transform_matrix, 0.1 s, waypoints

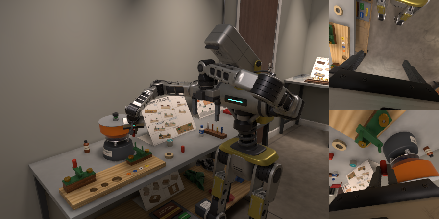R 352 -493 198, -30 -51 -81, 86 -51 0, 17. L 276 -37 391, 0 0 -100, 0 100 0, 110. Base. Camera 1113 657 773, -62 -72 -31, -75 66 -3
right matrix: 0.410 0.861 -0.300 0.352 0.694 -0.508 -0.509 -0.493 -0.591 0.001 -0.806 0.198; gripper: 0.017
left matrix: -1.000 -0.002 0.000 0.276 -0.002 1.000 -0.003 -0.037 0.000 -0.003 -1.000 0.391; gripper: 0.110
base: 0.000 0.000 0.000

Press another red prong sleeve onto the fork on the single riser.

right matrix: 0.410 0.861 -0.300 0.353 0.694 -0.508 -0.509 -0.493 -0.591 0.000 -0.806 0.198; gripper: 0.000
left matrix: -1.000 -0.002 -0.001 0.276 -0.002 1.000 -0.003 -0.037 0.001 -0.003 -1.000 0.391
base: -0.001 0.000 0.000
